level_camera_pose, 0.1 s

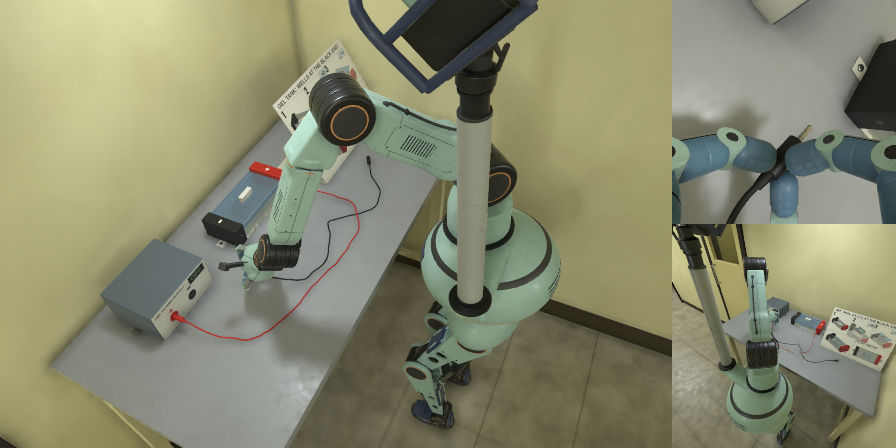R -319 1024 797, -47 77 43, 31 -32 90, 10, tips 0 -14 132, 9 5 131, -12 7 132. Base. Camera 1078, -7 74 67, 100 9 0
R420756449453577543531468590010t500500500i500500500m500500500 B500500500

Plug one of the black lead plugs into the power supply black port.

R412757439447575540522467592000t500508494i497498498m509490491
